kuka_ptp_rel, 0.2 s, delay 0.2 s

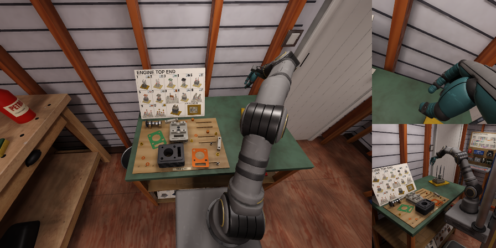R joints 8 32 -34 66 51 58 -25, 598 -190 267, 15 30 -94, 95 -31 5, 10, tips 12 23 104, 13 56 105, 5 36 62. Torso joints 488. Base. Camera 18 156 656, 65 -4 -76, -6 -100 0

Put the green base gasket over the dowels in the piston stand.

PTP_REL {A1 -0.40, A2 -0.32, A3 -0.08, A4 0.39, A5 -0.25, A6 -0.25, A7 0.12}
GRIP(10.0)
SET_base({forward 0.1, left -1.1, turn_left 0.00})
